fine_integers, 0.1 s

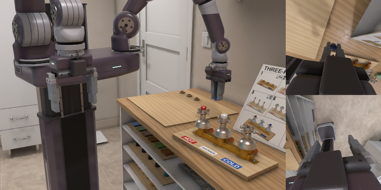R 359 -205 260, 0 0 -100, 0 -100 0, 94. L 306 482 124, -1 0 -100, 100 -4 -1, 21. Base. Camera 1017 -523 491, -74 61 -29, 64 77 -1
35862,-20531,26018,31391,-1,-32,9400,30604,48209,12403,-22655,-21700,102,2086,0,0,0

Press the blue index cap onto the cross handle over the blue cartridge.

35865,-20584,26006,31399,0,-33,9400,34525,45051,12993,-22599,-21843,112,0,20,-3,0
